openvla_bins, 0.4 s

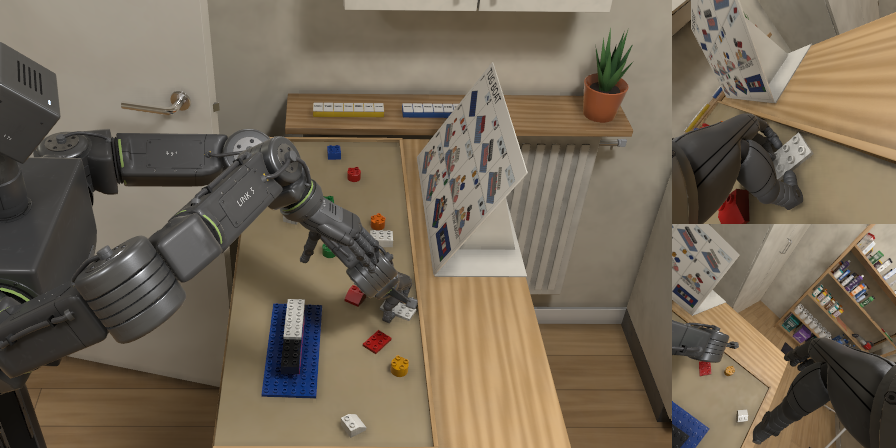R 3 51 1262, -1 77 63, 100 2 0, 81, tips 13 -10 103, 18 89 104, 3 90 105, -11 90 102, -24 88 86. L 118 169 1633, -1 77 64, -48 56 -68, 20, tips 13 -16 90, 14 -61 91, 6 -37 62, -8 -33 56, -18 -33 50. Base. Camera 1172, 1 -77 -64

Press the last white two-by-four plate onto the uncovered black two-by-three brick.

128 128 128 128 128 128 255 128 128 128 128 128 128 128 128 128 128 128 128 128 128 128 128 123 124 128 128 128 6 128 120 126 130 136 125 128 128 126 128 128 126 129 128 126 128 128 128
